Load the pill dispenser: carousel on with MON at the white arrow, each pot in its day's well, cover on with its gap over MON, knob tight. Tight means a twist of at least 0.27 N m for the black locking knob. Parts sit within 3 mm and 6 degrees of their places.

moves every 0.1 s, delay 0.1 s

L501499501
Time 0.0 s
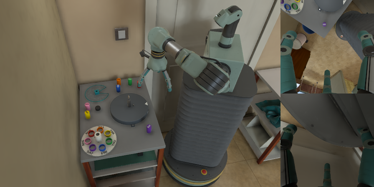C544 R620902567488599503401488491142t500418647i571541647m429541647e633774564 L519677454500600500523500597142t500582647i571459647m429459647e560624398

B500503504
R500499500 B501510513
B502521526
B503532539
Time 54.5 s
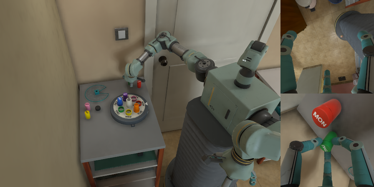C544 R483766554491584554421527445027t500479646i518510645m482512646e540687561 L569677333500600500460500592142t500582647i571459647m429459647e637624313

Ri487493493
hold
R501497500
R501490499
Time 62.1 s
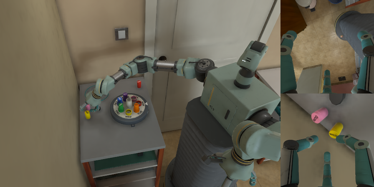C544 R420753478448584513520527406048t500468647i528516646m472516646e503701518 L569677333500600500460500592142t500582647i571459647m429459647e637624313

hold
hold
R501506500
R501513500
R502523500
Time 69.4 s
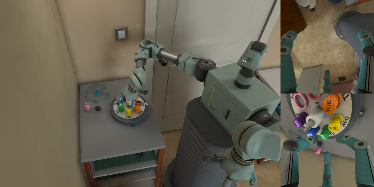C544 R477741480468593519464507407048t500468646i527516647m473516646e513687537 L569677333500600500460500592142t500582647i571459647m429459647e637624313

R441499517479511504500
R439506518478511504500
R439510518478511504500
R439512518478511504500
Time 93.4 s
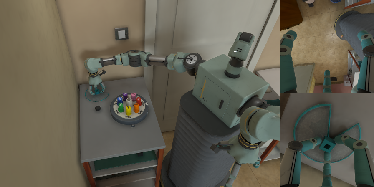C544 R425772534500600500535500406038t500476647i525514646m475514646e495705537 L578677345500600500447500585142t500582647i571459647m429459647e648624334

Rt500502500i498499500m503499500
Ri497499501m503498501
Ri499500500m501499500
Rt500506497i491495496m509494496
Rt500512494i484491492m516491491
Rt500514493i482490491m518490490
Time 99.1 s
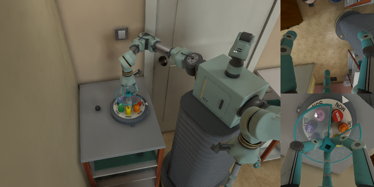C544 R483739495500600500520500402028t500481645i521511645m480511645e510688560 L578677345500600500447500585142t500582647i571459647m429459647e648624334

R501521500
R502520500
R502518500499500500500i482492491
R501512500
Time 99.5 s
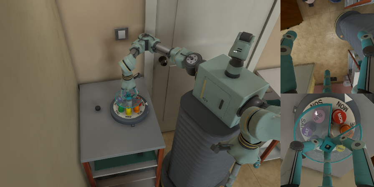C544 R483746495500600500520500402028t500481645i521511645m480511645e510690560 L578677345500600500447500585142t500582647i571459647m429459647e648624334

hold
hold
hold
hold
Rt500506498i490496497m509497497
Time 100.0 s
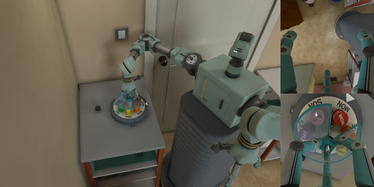C544 R483749495500600499520499402029t500480645i521512645m480512645e510690560 L578677345500600500447500585142t500582647i571459647m429459647e648624334

Rt500501500i499500500m501500500
Rt500499500i501501500m499501500
Rt500497500i502501500m498501500
Rt500496500i503502500m497502500
Rt500493500i504503500m495503500
Rt500493501i505503501
Rt500494501i502502501m497502501
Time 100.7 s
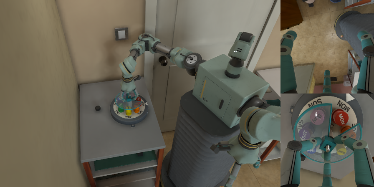C544 R482749495500600499520499402038t500475645i525514646m476514646e510690560 L578677345500600500447500585142t500582647i571459647m429459647e648624334

hold
hold
R501495500t500497500i501501500m498501500
R500487500
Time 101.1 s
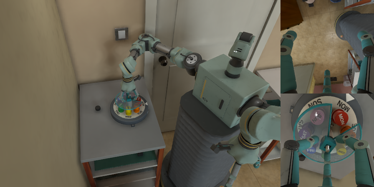C544 R483749495500600499520499402046t500469646i527516646m473516646e510690560 L578677345500600500447500585142t500582647i571459647m429459647e648624334

R496476500500498500500
R490466500500495500500
R480466500500491500500
R468473500500488500500
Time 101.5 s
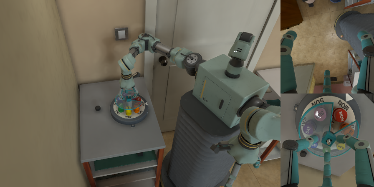C544 R481742495500600499522499403050t500467646i528516646m471517646e510689560 L578677345500600500447500585142t500582647i571459647m429459647e648624334

R456488500501485500500
R445503500501482500500
R438516500501480500500
R434524500500479501500
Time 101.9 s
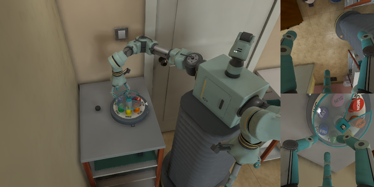C544 R466739495501600500538499408050t500467646i528516646m471517646e505690555 L578677345500600500447500585142t500582647i571459647m429459647e648624334

R434530500500479501500
R435534500500478501500e477524459
R440539500500479501500e479526457
R448543500500480502500
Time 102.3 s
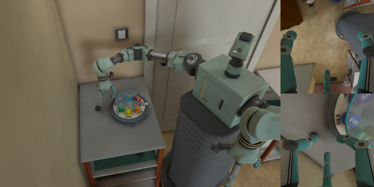C544 R445748495501600499558499419050t500467646i528516646m471517646e498698544 L578677345500600500447500585142t500582647i571459647m429459647e648624334

R461542500501483502500
R475538501501488502500
R487527501
R495515501500497501500
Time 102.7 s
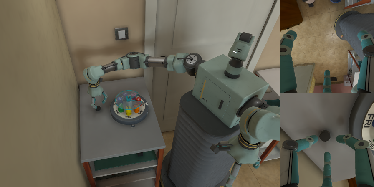C544 R433761495501600500572499430050t500467646i528516646m471517646e493705532 L578677345500600500447500585142t500582647i571459647m429459647e648625334

hold
R501501500
hold
hold
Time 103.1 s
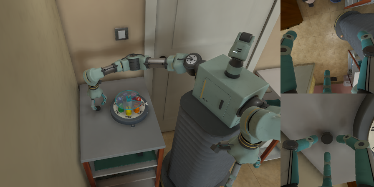C544 R432764495500600500573499431050t500467646i528516646m471517646e493707531 L578677345500600500447500585142t500582647i571459647m429459647e648624334

hold
R501506501500499501500
R501514501t500504500i497498500m503498500
R501522501t500503499i496497499m504498499
R501523501501499500500t500502500i498499500m502499500
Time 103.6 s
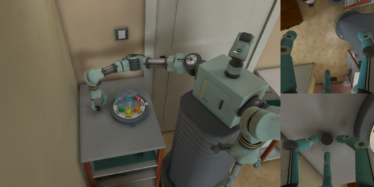C544 R432766495500600500573500432049t500468646i528516646m472516646e493708531 L578677345500600500447500585142t500582647i571459647m429459647e648625334

R501517501t500503499i496498499m504498499
R501509500t500508498i490495497m510494497
Rt500501500i498499500m502499500
Rt500504499i494496498m505497498
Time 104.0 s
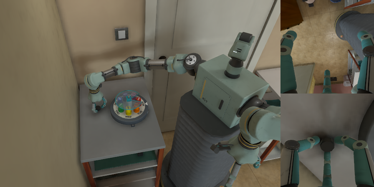C544 R432772496500600500574500432036t500473645i522513645m477513645e494711530 L578677345500600500447500585142t500582647i571459647m429459647e648625334

Rt500507498i490494496m509495496
Rt500510496i487493494m513493494
Rt500509497m512494495
Rt500510497i487493495m513493495
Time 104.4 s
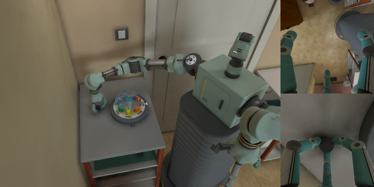C544 R432773496500600501574500433030t500476645i519511645m480511644e494711530 L578677345500600500447500585142t500582647i571459647m429459647e648624334

hold
hold
hold
hold
R502490500
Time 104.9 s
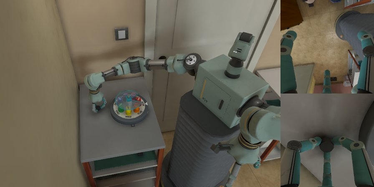C544 R432773496500600501574500433030t500476645i519511645m480511645e494711530 L578677345500600500447500585142t500582647i571459647m429459647e648624334

R503481500500499500500
R507467500500493500500
R513457501500486500500
R521451501499480500500
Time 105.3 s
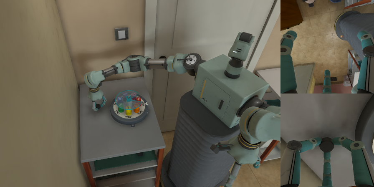C544 R433767495500600501576500435030t500476645i519511645m480511645e493709531 L578677345500600500447500585142t500582647i571459647m429459647e648625334

R529451500499476500500
R536455500500475500500
R543461500500474500500
R547467500500474500500
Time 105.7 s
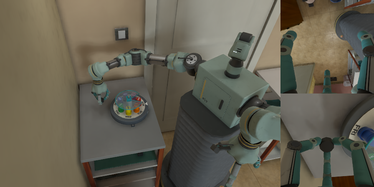C544 R441752495499600500590501456030t500476645i519511645m480511645e495703538 L578677345500600500447500585142t500582647i571459647m429459647e648624334

R551471500500474499500
R553474500500474499500
R554476500500473499500
R554477500500473499500
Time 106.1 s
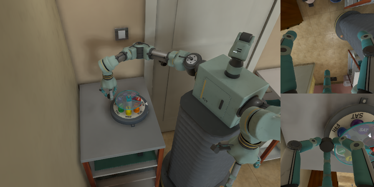C544 R456743495499600500599501483030t500476645i519511645m480511645e500697548 L578677345500600500447500585142t500582647i571459647m429459647e648624334

R554479500500474499500
R553481500500475499500
R550486501500477499500
R541494501500483499500
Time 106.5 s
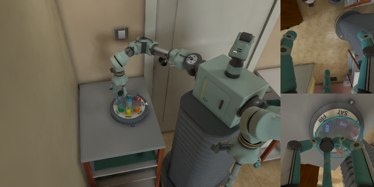C544 R473737495499600500599501512030t500476645i519511645m480511645e506692555 L578677345500600500447500585142t500582647i571459647m429459647e648624334

R531501500500489499500
R519503500500494499500
R510502500
hold
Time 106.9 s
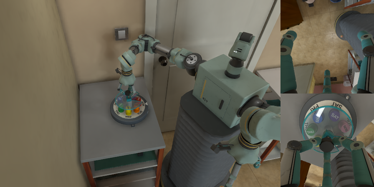C544 R482737495500600500597500524030t500476645i519511645m480511645e509690559 L578677345500600500447500585142t500582647i571459647m429459647e648624334

hold
hold
R502503500
R501507500
R501511500
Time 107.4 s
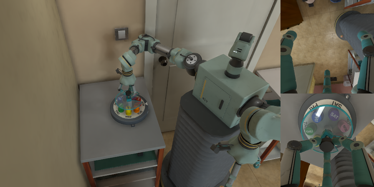C544 R483738495501600500597499525030t500476645i519511645m480511645e509690559 L578677345500600500447500585142t500582647i571459647m429459647e648624334

R501513500
R501513500
R501513500
hold
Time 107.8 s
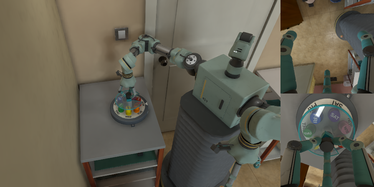C544 R483742495501600500597499525030t500476645i519511645m480511645e510691559 L578677345500600500447500585142t500582647i571459647m429459647e648624334

Ri487492493m512494495
R501503499
hold
hold
R501503499500513500500
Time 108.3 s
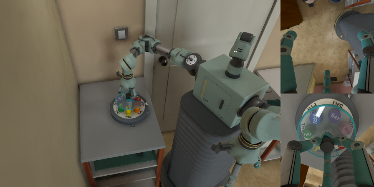C544 R483743495500600500597500525029t500477645i519511645m481512645e510692560 L578677345500600500447500585142t500582647i571459647m429459647e647624334

R501503499500527500500
R501503500500545500500
R501503500500558500500
R501503500500566500500
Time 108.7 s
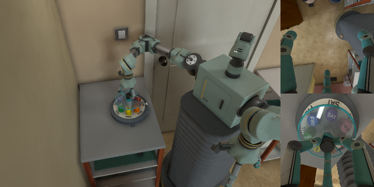C544 R483743495500600500600500503029t500477645i520511645m481512645e510691560 L578677345500600500447500585142t500582647i571459647m429459647e647624334

R501503500500570500500i485493494m511492495
R501503500499571500500
R501503500499571500500
R501503500499571500500
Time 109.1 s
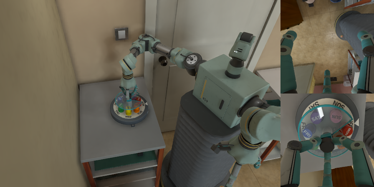C544 R483743495500600500577500436029t500477645i520511645m481512645e510690560 L578677345500600500447500585142t500582647i571459647m429459647e647624334

R501503500500571499500
R500503500500572499500
R500503500500572499500
R501502500500572500500
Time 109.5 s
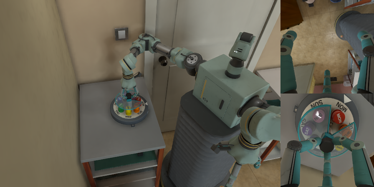C544 R483743495500600500512500401029t500477645i519511645m480511645e510690560 L578677345500600500447500585142t500582647i571459647m429459647e647624334

R501502500500572500500
R501502501500572500500
R501503501499572500500i487494494
R501503501499572500500
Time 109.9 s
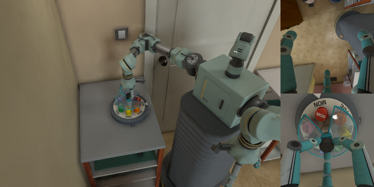C544 R483743495500600500439500421029t500476645i519511645m480511645e510689560 L578677345500600500447500585142t500582647i571459647m429459647e647624334

R501502501500571500500
R501502500500571500500
R501502500500571499500
R502502500500572500500
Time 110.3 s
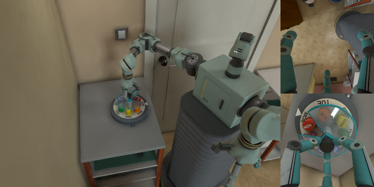C544 R483743495500600500401500485029t500477645i519511645m480511645e510688560 L578677345500600500447500585142t500582647i571459647m429459647e648624334

R502502500499571500500t500507497i490495496m510495496
R502502500500563500500t500502499i497498499m504498499
R502502500500553500500t500499500i501500500m499500500
R502502500500535500500
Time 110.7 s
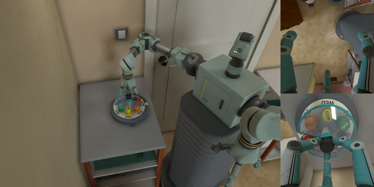C544 R483743495500600500417500556030t500477645i519512645m480512645e510688560 L578677345500600500447500585142t500582647i571459647m429459647e648624334

R501502500500520500500t500499500
hold
Rm501499500
hold
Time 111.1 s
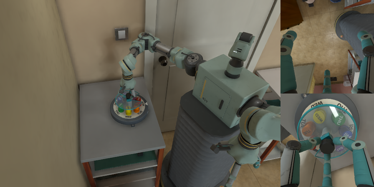C544 R483744495500600500438500579033t500475645i520512645m478513645e510688560 L578677345500600500447500585142t500582647i571459647m429459647e648624334

Rm501498500
R502499500500498500500m502498499
R502499500500486500500i498500499
R502499500500471500500
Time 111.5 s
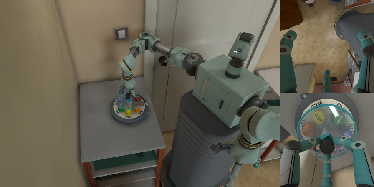C544 R483744495500600500438500578033t500475645i521512645m478513645e510688560 L578677345500600500447500585142t500582647i571459647m429459647e648624334

R501499500500453500500
R501499500500439500500
R501499500500430500500i498498500
R501499500500426500500m503499500
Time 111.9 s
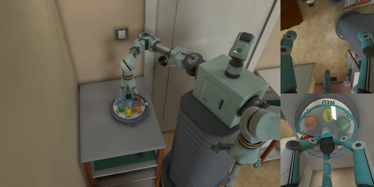C544 R483744495500600500408500539033t500475645i520513645m478511645e510688560 L578677345500600500447500585142t500582647i571459647m429459647e648624334

R501499500500424500500t500501500i498497500
R501499500500424500500
R501499500500424500500m503500499
R501499500500424500500m503501499
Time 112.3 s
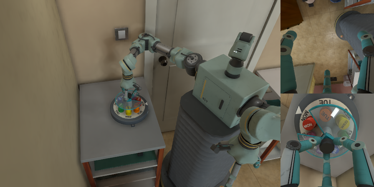C544 R483744495500600500408500460032t500475645i520513645m478511645e510689560 L578677345500600500447500585142t500582647i571459647m429459647e648624334

R501499500500424500500
R501499500501424500500m503501499
R501499500501424500500
R501499500500424501500t500502500i498497499m503501499
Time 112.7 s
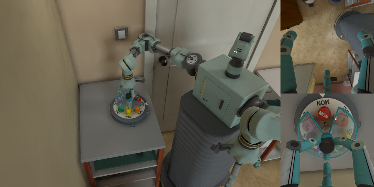C544 R483744495500600500467500406032t500475645i520512645m479511645e510690560 L578677345500600500447500585142t500582647i571459647m429459647e648624334

R501499500500424500500
R501499501500423500500i497498498
R501499501500423500500
R501499500500424500500
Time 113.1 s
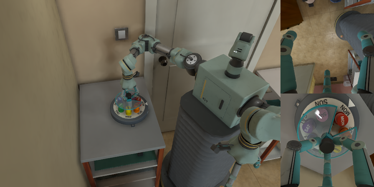C544 R483744495500600500547500412032t500475646i520512645m480512645e510691560 L578677345500600500447500585142t500582647i571459647m429459647e648624334

R501499500500424501500t500502499
R501499500500424501500m502500499
R501499500500424500500i496497499
R501499500500424500500m501499500
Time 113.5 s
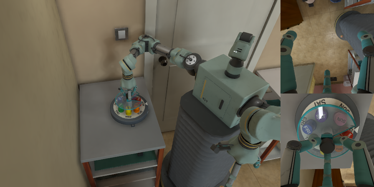C544 R483744495500600500597500474032t500476645i520513645m480513645e510692560 L578677345500600500447500585142t500582647i571459647m429459647e648624334

R501499500500424500500
R501499500500424500500e499502499
R501499500500423500500
R501499500500424500500i496496498
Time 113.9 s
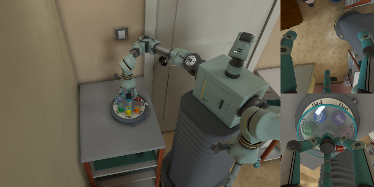C544 R483744495500600500585500553032t500476645i520512645m479512645e510693559 L578677345500600500447500585142t500582647i571459647m429459647e648624334

R501499500500424500500
R501499500500425500500t500499501i500498501m499500501
R501499500500433500500t500502500i497498500m503498500
R501499500500446500500t500505499i493496498m507496498
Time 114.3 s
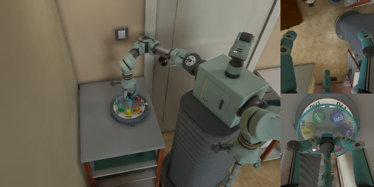C544 R483744495500600500519500598033t500475646i520512645m478512646e510694559 L578677345500600500447500585142t500582647i571459647m429459647e648624334

R502500500500477500500t500507497i491495496m509495496
R501500500500508500500
R502500500500539500500
R501499500500558500500t500505498
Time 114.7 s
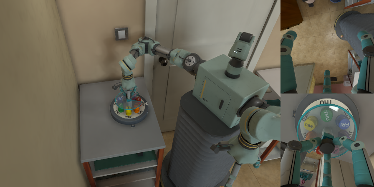C544 R483744495500600500495500600030t500477645i519512645m480512645e510695559 L578677345500600500447500585142t500582647i571459647m429459647e648624334

R501499500499570501500i493495497
R501499500500574501500
R501499499500576501500
R501499499500576500500
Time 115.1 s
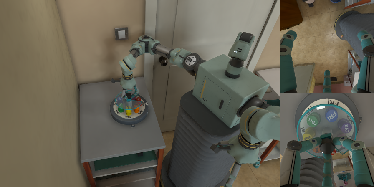C544 R483744495500600500563500578030t500477645i520512645m480512645e510693559 L578677345500600500447500585142t500582647i571459647m429459647e648624334

R501499500499576500500
R501499500499576500500
R501499500499576500500
R501499500500576500500i491496496m506495497
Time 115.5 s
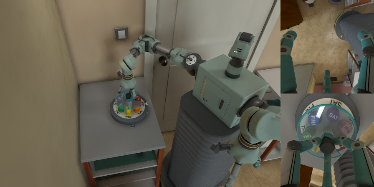C544 R483744495500600500600500507030t500476645i520511645m481512645e510692560 L578677345500600500447500585142t500582647i571459647m429459647e648624334

R501499500500576500500
R501499500500576500500
R501499500500576500500
R501499500500576500500
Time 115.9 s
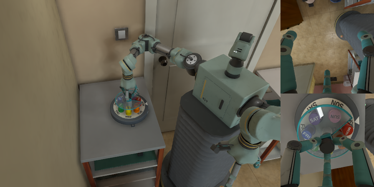C544 R483744495500600500573500431030t500476645i519512645m480512645e510691560 L578677345500600500447500585142t500582647i571459647m429459647e648624334

R501499500500576500500
R501499500500577500500
R501499500500577500500
R501499500500577500500
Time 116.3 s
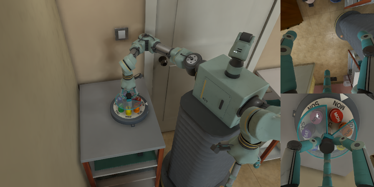C544 R483744495500600500499500400030t500476645i519512645m480511645e510690560 L578677345500600500447500585142t500582647i571459647m429459647e648624334

R501498500500576500500
R501498500500576500500
R501498500500576500500
R501499500500576500500
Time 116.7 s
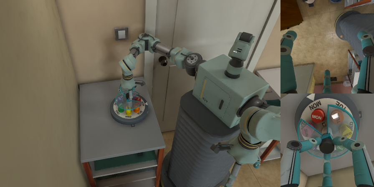C544 R483744495500600500426500433030t500476645i519512645m480511645e510689560 L578677345500600500447500585142t500582647i571459647m429459647e648624334

R501499500500576501500
R501498500500576501500
R502498500500576501500
R502498500499575500500t500504499i494497498m506497498
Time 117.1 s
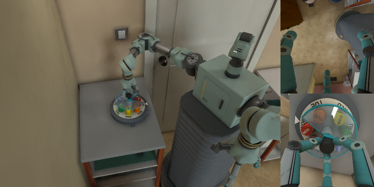C544 R483744495500600501400500509030t500476645i519512645m480511645e510688560 L578677345500600500447500585142t500582647i571459647m429459647e648624334

R502498500499567500500t500501499i498499499m502499499
R502498500499556500500t500499500i501500500m499500500
R501499500500537500500
R501499500
